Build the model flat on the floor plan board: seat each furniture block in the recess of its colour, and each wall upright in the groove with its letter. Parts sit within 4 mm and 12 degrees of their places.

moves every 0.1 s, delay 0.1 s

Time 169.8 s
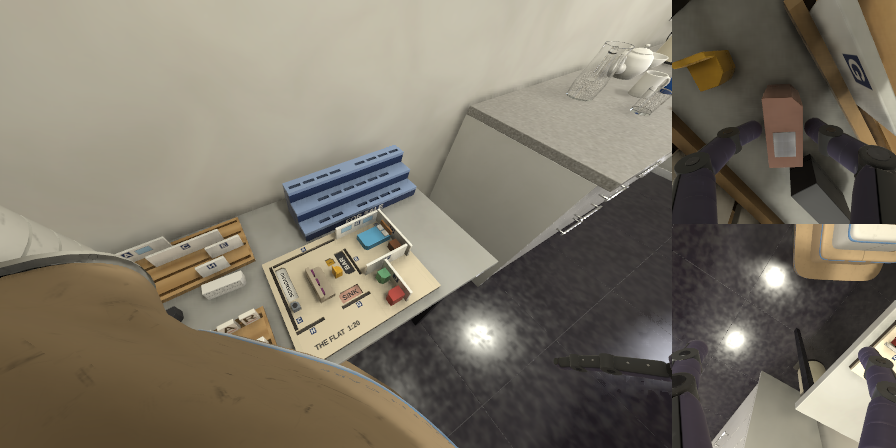C551 R597594258500600500412500548126t500426646i500574647e627507218 L360655289500600500502500600033t500524646i500474646e368547251 E529552

Lt500494500i500505500
Lt500497500i500505500
Lt500490496i500515495
Lt500480490i500530486
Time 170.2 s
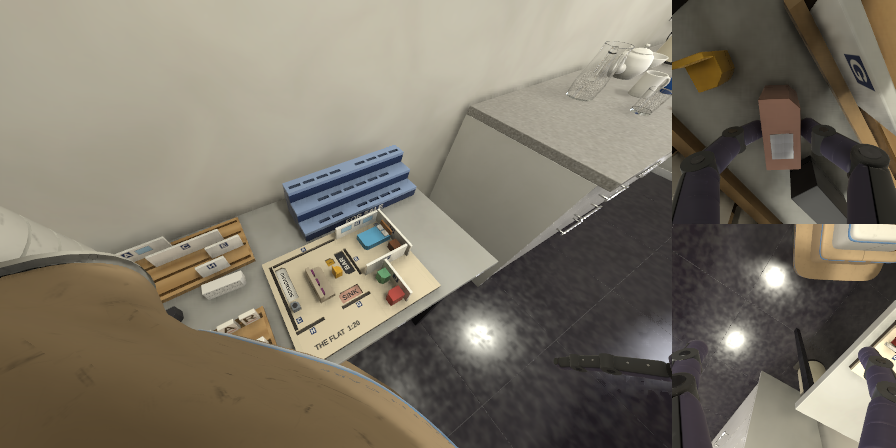C551 R596594258500600500412500548126t500426646i500574647e627507218 L360655289500600500502500600027t500520647i500477647e368547251 E529552

Lt500471485i500541477
Lt500473486i500540478
Lt500473486i500540478
hold
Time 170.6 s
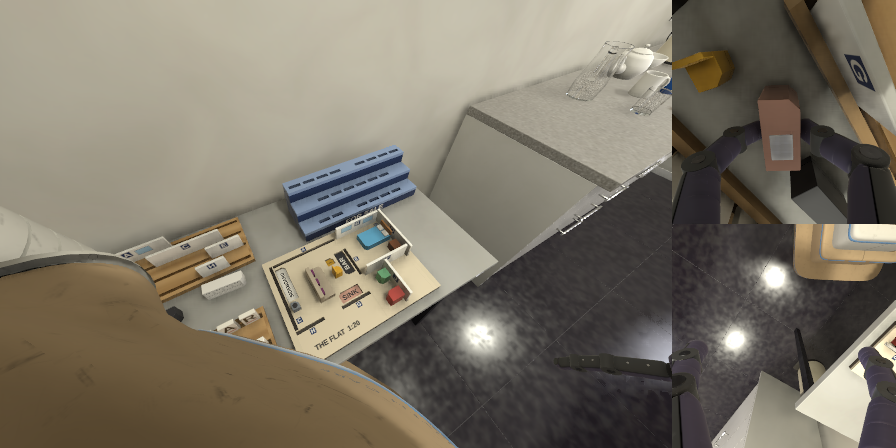C551 R596594258500600500412500548126t500426646i500574647e627507218 L360655289500600500502500600023t500518645i500478646e368547251 E529552

hold
L501491499
L501482499e501491492
L501470500e499479495
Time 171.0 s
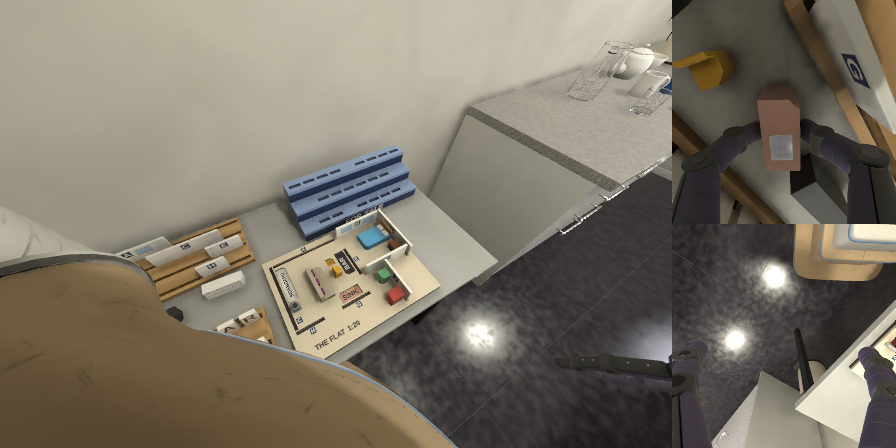C551 R597594258500600500412500548126t500426646i500574647e627507218 L361653289500600500502500600023t500518645i500478646e368546251 E529552

L503462501500499500500e497467498
Re500500500 L511465507500498500500e498470503
L520474513500497500500
L531486521500496499500
